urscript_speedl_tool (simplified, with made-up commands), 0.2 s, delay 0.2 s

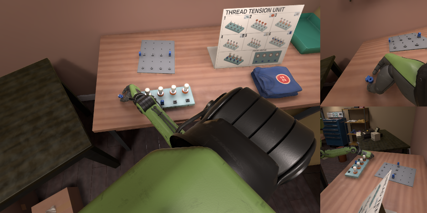R -198 667 420, -73 68 8, 11 0 99, 20, tips 16 23 124, 15 72 125, 6 43 73, -10 40 66. Base. Head -40 62. Camera 680, 0 88 47, 100 0 0

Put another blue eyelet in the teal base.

speedl(in_tool([0.013, 0.001, 0.014, 0.03, -0.08, -0.03]), a=5)
rq_move(242)
set_thumb([-0.003, -0.028, 0.007])
set_index([-0.003, 0.017, 0.007])
set_middle([0.000, 0.000, 0.005])
set_ring([0.000, 0.000, 0.009])
set_base([0.000, 0.000, 0.00])
set_head([0.00, 0.00])
